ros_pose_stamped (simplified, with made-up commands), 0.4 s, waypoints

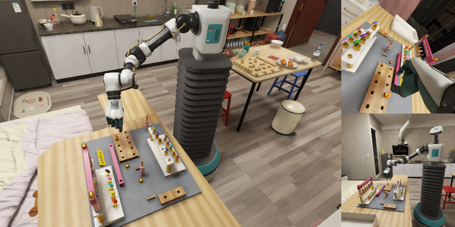R 466 -568 147, 0 -1 -100, 100 2 0, 17, tips 15 24 124, 15 69 125, 7 43 74, -10 40 66, -21 39 60. Base. Camera 1205 -486 801, -77 17 -62, 18 98 5
pose: {position: {x: 0.4662, y: -0.5682, z: 0.1468}, orientation: {x: 0.698, y: 0.716, z: -0.002, w: 0.003}}
gripper: {position: 0.0173}
thumb: {thumb_x: 0.0154, thumb_y: 0.0241, thumb_z: 0.1244}
index: {index_x: 0.0151, index_y: 0.0695, index_z: 0.1254}
middle: {middle_x: 0.0067, middle_y: 0.0433, middle_z: 0.0741}
ring: {ring_x: -0.0095, ring_y: 0.0399, ring_z: 0.0664}
little: {little_x: -0.0215, little_y: 0.0386, little_z: 0.0595}
base: {forward: 0.0000, left: 0.0000, turn_left: 0.000}

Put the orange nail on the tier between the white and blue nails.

pose: {position: {x: 0.4338, y: -0.6011, z: 0.0918}, orientation: {x: 0.618, y: 0.786, z: 0.000, w: 0.000}}
gripper: {position: 0.0170}
thumb: {thumb_x: 0.0155, thumb_y: 0.0241, thumb_z: 0.1244}
index: {index_x: 0.0151, index_y: 0.0695, index_z: 0.1256}
middle: {middle_x: 0.0066, middle_y: 0.0434, middle_z: 0.0743}
ring: {ring_x: -0.0096, ring_y: 0.0399, ring_z: 0.0660}
little: {little_x: -0.0213, little_y: 0.0387, little_z: 0.0587}
